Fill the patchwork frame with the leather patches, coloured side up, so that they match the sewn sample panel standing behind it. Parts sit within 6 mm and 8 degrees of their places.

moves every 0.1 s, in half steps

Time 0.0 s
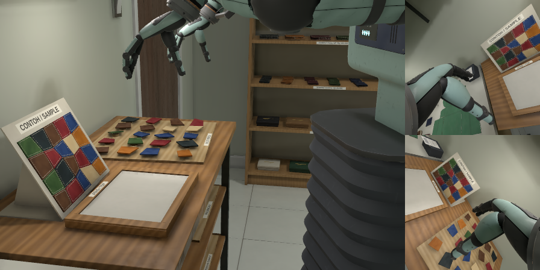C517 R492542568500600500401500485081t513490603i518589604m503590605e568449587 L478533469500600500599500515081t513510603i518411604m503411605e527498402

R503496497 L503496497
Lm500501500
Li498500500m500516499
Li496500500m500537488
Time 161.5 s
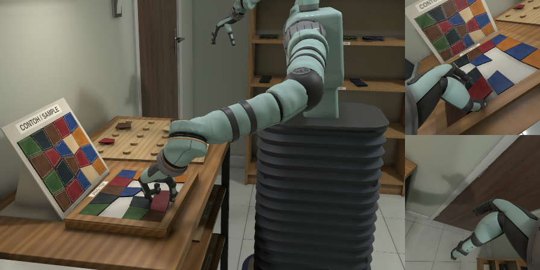C517 R522549735500600500419500558081t513490603i518589604m503590605e608475735 L477608486515593533597491479024t514486605i513436606m505463554e555548497

Lt500502500i500497500
Lt499506500i500494500m500500501
Lt499510500i500490500m500500504
Lt499508500m500500505
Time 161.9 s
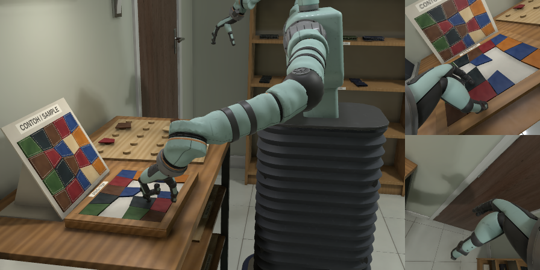C517 R522549735500600500419500558081t513490603i518589604m503590605e608475735 L477608486515593533597491479032t513491605i513430606m505463555e555548497

Lm500500505
L503494503m500500504
L503484510498504501500m500500503
L502472522498510501500
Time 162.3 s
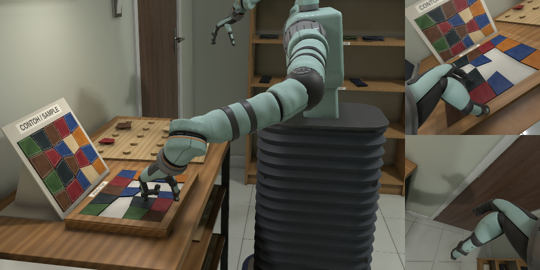C517 R522549735500600500419500558081t513490603i518589604m503590605e609475735 L477607487515593533597491478040t513496605i513425606m505463561e556547496

L501470554496522501500
L499472587491534502500m500500501
L500474609491544505500
L501476622491552505500
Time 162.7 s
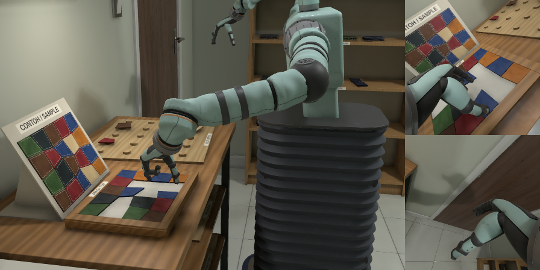C517 R522549735500600500419500558081t513490603i518589604m503590605e608475735 L476601504520595523589491456040t513497605i513425606m505463562e557542495

L502482626492554506500
L500486628494552508500
L500486628492552509500
L502488626493554511500
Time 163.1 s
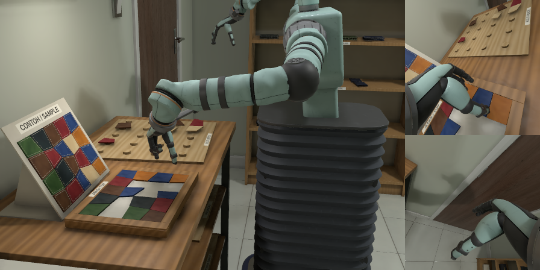C517 R522549735500600500419500558081t513490603i518589604m503590605e608475735 L476599531521598507565491425040t513496605i513425606m505463562e551543497

L502490626495554509500
L503490628496554511500
L502492626497554513500
L502494626499554511500
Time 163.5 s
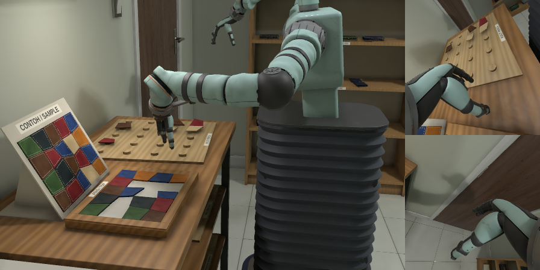C517 R522549735500600500419500558081t513490603i518589604m503590605e609475735 L476598559513599495530491405040t513496605i513425606m505463562e538550503

L502494626499552511500
L503494625500552513500
L502496624503554513500
L503498622503554513500
